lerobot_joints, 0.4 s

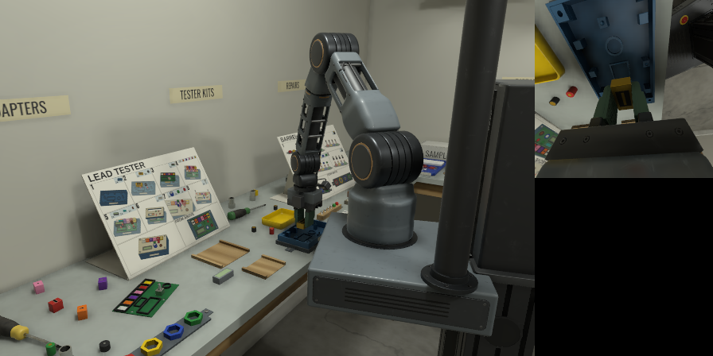R joints 53 40 120 0 20 -123, 285 -299 70, 0 0 -100, -94 34 1, 25. Torso joints 584. Base. Camera 60 832 540, 28 -92 -28, -96 -29 -1
{"j1.pos": 52.9, "j2.pos": 40.4, "j3.pos": 120.3, "j4.pos": -0.2, "j5.pos": 19.6, "j6.pos": -122.5, "grip.pos": 26, "t1.pos": 584.4, "forward.pos": 0.0, "left.pos": 0.0, "turn_left.pos": 0.0}

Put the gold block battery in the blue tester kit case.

{"j1.pos": 53.1, "j2.pos": 42.9, "j3.pos": 118.9, "j4.pos": -0.4, "j5.pos": 18.3, "j6.pos": -124.0, "grip.pos": 0, "t1.pos": 584.4, "forward.pos": 0.0, "left.pos": 0.0, "turn_left.pos": 0.0}
